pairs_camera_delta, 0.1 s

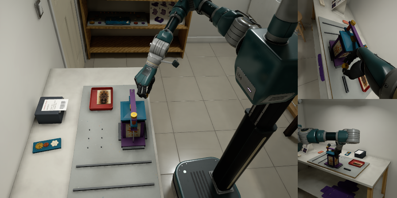R -13 -25 1073, -5 70 72, -59 55 -58, 18, tips 15 30 124, 24 62 125, 6 63 125, -10 42 56, -22 41 51. Base. Camera 916, 6 -70 -71

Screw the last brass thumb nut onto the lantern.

position x=-2 y=-6 z=-19 rotation rx=+1.0 ry=-10.8 rz=-11.3 grip=-15 thumb thumb_x=+1 thumb_y=+16 thumb_z=-5 index index_x=-1 index_y=-8 index_z=-2 middle middle_x=+0 middle_y=-10 middle_z=-3 ring ring_x=+0 ring_y=+1 ring_z=-1 little little_x=+1 little_y=-1 little_z=+1
